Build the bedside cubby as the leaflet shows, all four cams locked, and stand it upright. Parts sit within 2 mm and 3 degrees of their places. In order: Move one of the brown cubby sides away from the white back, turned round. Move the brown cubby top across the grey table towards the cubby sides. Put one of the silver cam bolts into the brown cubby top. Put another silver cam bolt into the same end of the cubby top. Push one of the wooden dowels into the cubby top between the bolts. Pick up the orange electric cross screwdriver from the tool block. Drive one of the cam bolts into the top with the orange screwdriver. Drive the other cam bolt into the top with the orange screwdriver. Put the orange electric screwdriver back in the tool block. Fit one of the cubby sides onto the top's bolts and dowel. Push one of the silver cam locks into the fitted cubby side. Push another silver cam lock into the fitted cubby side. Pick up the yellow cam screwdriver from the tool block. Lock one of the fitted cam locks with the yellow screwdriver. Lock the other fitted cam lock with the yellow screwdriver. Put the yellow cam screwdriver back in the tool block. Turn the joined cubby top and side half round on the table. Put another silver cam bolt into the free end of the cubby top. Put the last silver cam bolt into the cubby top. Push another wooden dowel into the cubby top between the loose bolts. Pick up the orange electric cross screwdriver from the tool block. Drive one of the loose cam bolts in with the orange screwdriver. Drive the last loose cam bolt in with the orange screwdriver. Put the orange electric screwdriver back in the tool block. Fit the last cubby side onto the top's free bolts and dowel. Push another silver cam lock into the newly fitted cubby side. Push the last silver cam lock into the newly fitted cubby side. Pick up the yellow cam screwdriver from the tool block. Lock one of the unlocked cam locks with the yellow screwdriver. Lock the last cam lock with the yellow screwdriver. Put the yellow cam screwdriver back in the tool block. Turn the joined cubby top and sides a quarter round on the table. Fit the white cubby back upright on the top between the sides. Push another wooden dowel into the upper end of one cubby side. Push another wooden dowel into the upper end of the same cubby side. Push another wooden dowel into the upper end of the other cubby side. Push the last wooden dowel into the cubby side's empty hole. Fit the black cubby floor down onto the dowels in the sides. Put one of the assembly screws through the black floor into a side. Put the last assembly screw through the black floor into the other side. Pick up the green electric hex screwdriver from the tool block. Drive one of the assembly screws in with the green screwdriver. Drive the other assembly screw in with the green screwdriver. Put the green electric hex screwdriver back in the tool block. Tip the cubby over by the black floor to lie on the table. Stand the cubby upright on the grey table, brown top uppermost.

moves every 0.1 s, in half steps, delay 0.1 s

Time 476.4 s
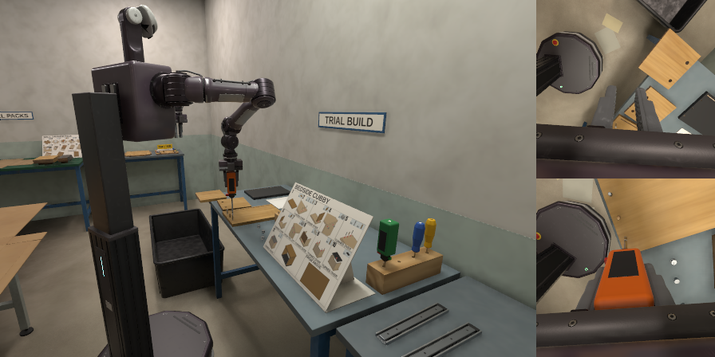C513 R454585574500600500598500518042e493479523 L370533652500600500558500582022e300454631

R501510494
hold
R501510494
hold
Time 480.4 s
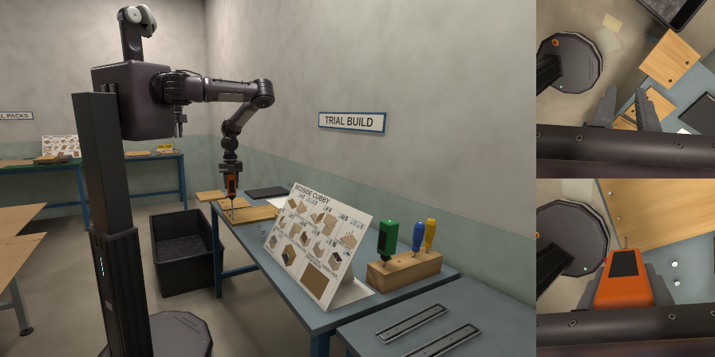C513 R454587574500600500598500519042e493479524 L370533652500600500558500582022e301454631

R501504494
R501490494
R500472497
R498462497
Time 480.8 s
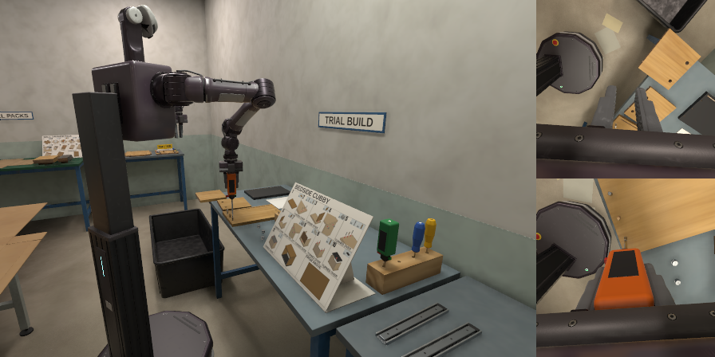C513 R455586574499600500599500517042e493479523 L370534653500600500558500582022e301454631

R496472495
hold
hold
hold
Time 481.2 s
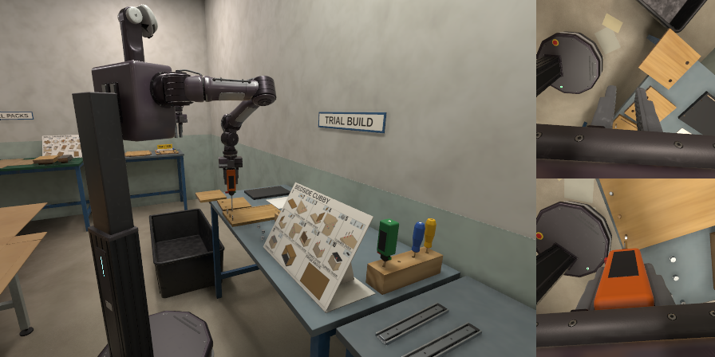C513 R454582573500600500599500517042e494477521 L370533652500600500558500582022e300454631

hold
hold
R489482496
R478464494
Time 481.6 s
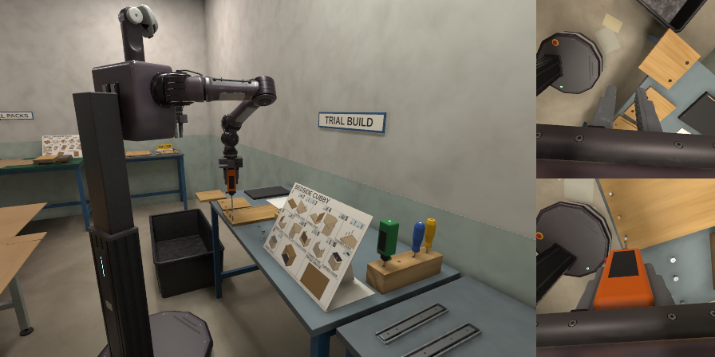C513 R454581573500600500599500517042e494477522 L370533652500600500558500582022e300454631

R467444493
R458430491e494468512
R456424491e494462512
R454424489e489450516
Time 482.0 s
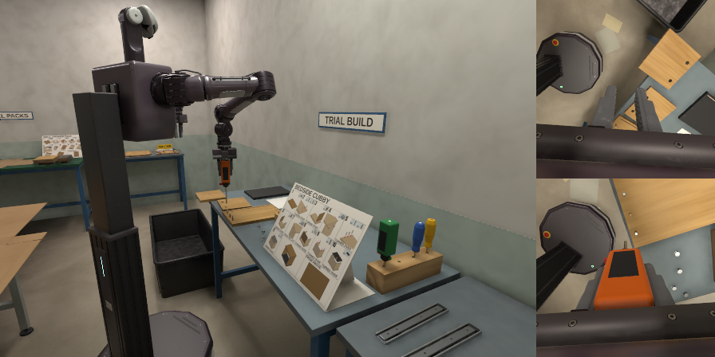C513 R447569572500600500599500517042e493472522 L370533652500600500558500582022e300454631

R456426491e483434520
R457428490e477426520
R464442492e481442512
R474458492e488468507
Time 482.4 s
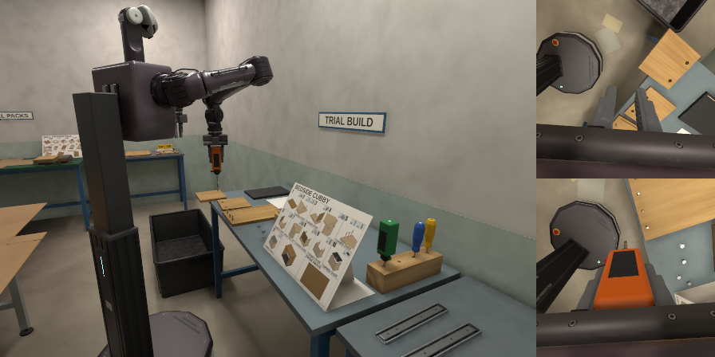C513 R437553571500600500598500517042e490459526 L370533652500600500558500582022e300454631

R488478494
R498492497
hold
hold
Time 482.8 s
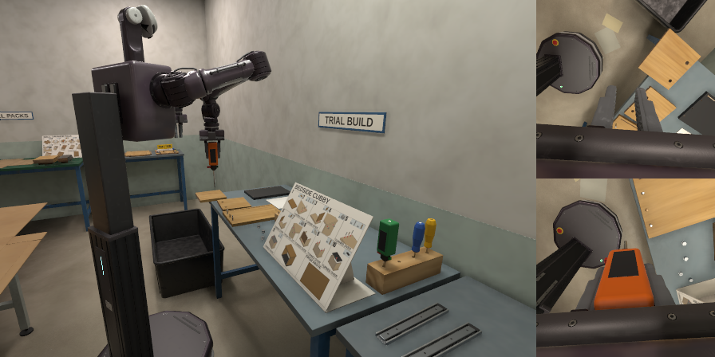C513 R435549570500600500599500517042e488454527 L370533652500600500558500582022e300454631

hold
B502495494
B506485483
B510473471
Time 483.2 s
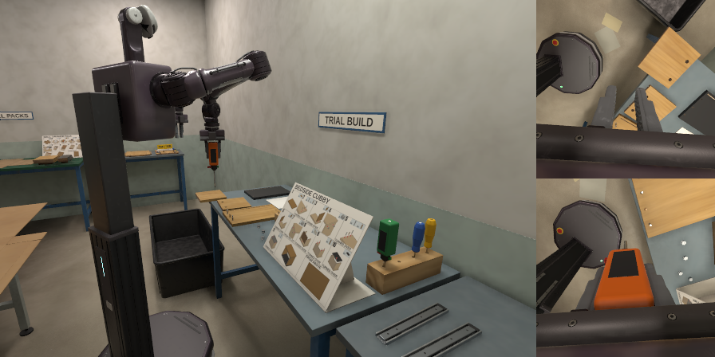C513 R436549569500600500599500516042e489454526 L372533652500600500559500581022e302454631

B513463460
B516454450
B519447442
B520443437
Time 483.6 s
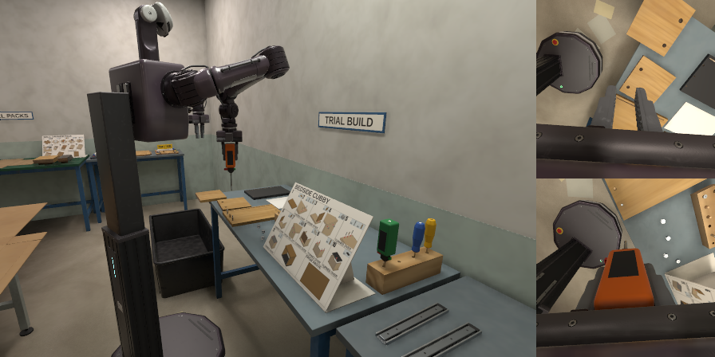C513 R461550554500600500600500503042e505455505 L409533644500600500569500572022e332454634

B520441435
B519440434
B519441435
B519444438
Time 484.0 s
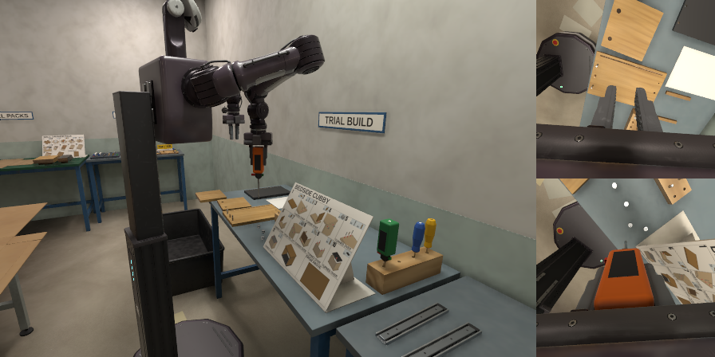C513 R492550525500600500598500483042e525454470 L460534624500600500582500557022e380454629

B517449444
B515457452
B512466462
B509475472
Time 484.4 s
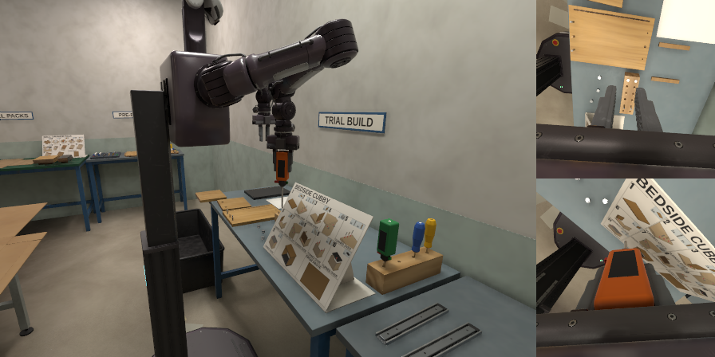C513 R514550496499600501594501467042e537454436 L498533599500600501590500543022e422454617

B505486484
hold
hold
hold
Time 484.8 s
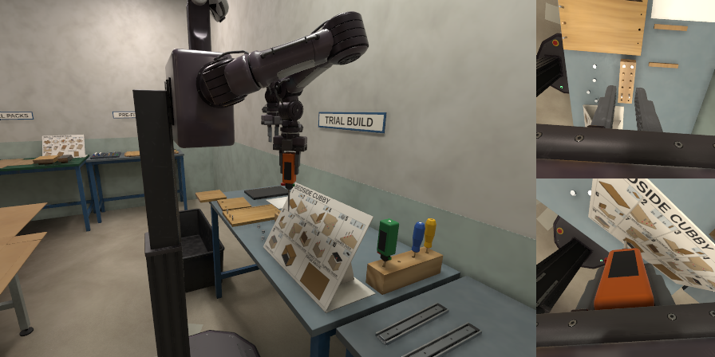C513 R517550489500600501593500463042e540454425 L505533593500600501592500539022e434454612

hold
hold
hold
hold
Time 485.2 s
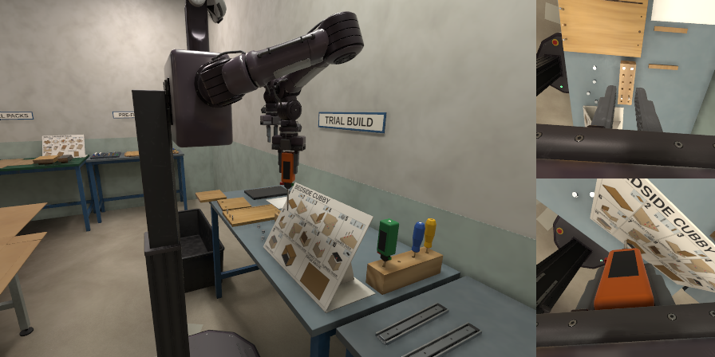C513 R517550490500600500593500463042e539454424 L505533594500600500592500539022e435454612

hold
hold
hold
R509480505e494480500
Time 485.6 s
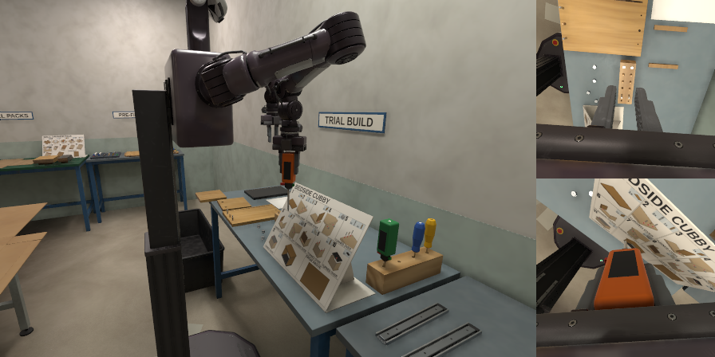C513 R517550490500600500593500463042e540454424 L505533593500600500592500539022e435454612

R524460509500502500500e486460499
R540438513500504500500e481456495
R550424515500506500500e476450495
R560420512500506500500e472446494
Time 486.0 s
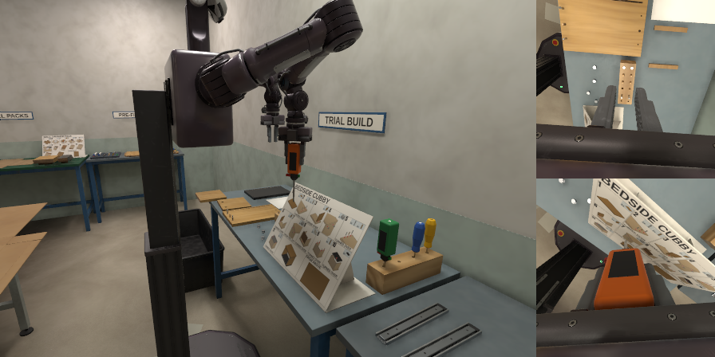C513 R524540493500600500592500461042e537448424 L505533593500600500592500539022e435454612

R566426506500506500500e470446495
R572434496501506498500e471454493
R579444484501506498500e478472489
R583458468500506500500e488488487
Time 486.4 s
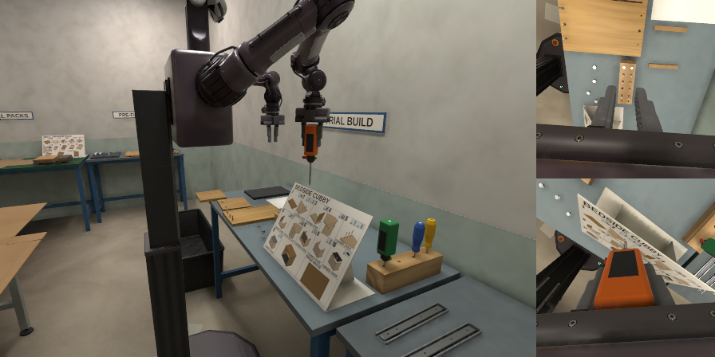C513 R539524494500600500590500457042e530436421 L505533594500600500592500539022e435454612

R586472456500506500500e493498484
R587482448501506498500e497502486
R584490445501506498500e500504489
R581494441499508497500e502506494
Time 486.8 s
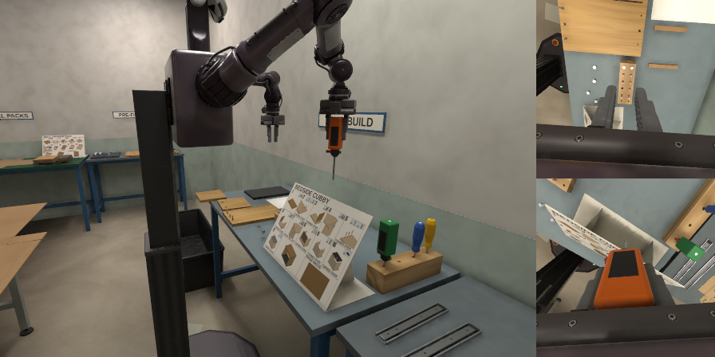C513 R559519484499600501588501453042e528435417 L505533593500600500592500539022e435454612

R581498441498508499500e504508500
R580498443500506500500e507508505
R578500442501506498500e509508510
R579506440499508497500e513510516
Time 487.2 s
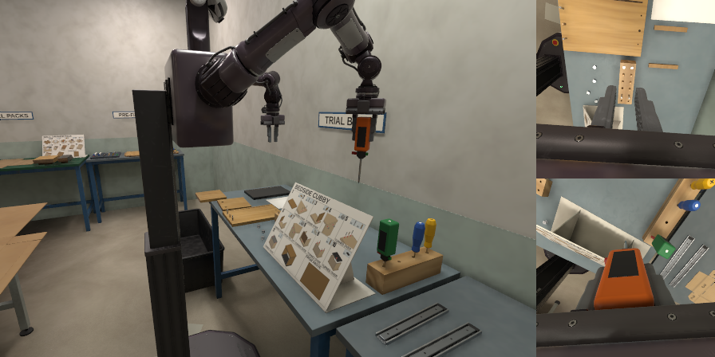C513 R580519470499600501585501448042e529437415 L505533593500600500592500539022e435454612

R578514442498510499500
R574528447500514500500
R567546453501518498500
R556564462499522497500
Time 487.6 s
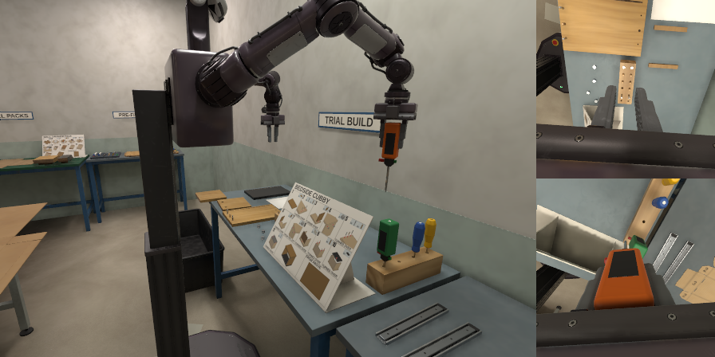C513 R595524459499600501580501440042e532440418 L505533593500600500592500539022e435454612

R542578469498526499500
R527588480500526500500e531568514
R514594491501526498500e529572509
R507598494499528497500e525578508
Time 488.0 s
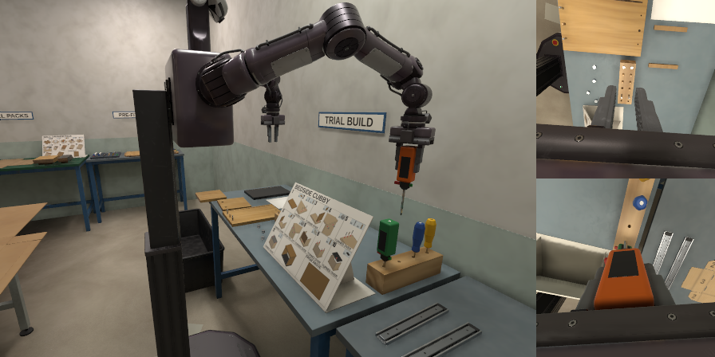C513 R605546453500600500566500425042e539455420 L505533593500600500592500539022e434454612

R501598496500528500500e520570514
R499600497500528500500e516568515
R499594502501526498500
R498576499500522500500
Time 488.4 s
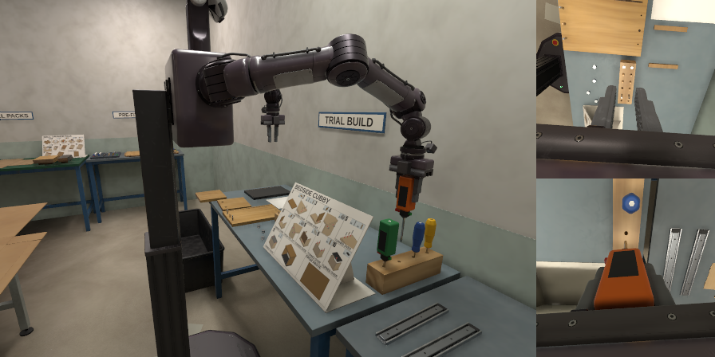C513 R606565453500600500551500414042e542467421 L505533593500600500592500539022e434454612

R498550499500516500500
R496522500
R496504500501502498500
hold
